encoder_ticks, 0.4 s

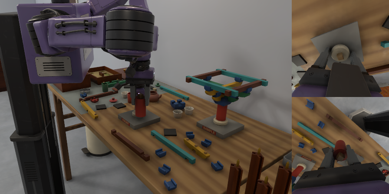R joints 100 49 72 138 -66 -93 40, 319 -120 967, 0 0 -100, -97 23 0, 39. L joints 125 -9 30 122 -74 -22 110, 320 63 840, 0 0 -100, 1 -100 0, 68. Torso joints 806. Base. Camera 271 -943 1304, 8 93 -36, 100 -8 0
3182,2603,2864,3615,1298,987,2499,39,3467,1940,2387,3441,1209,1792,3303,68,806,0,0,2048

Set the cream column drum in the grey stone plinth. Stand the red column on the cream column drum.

3182,2603,2864,3616,1298,987,2500,30,3494,1973,2409,3462,1250,1761,3273,69,806,0,0,2048
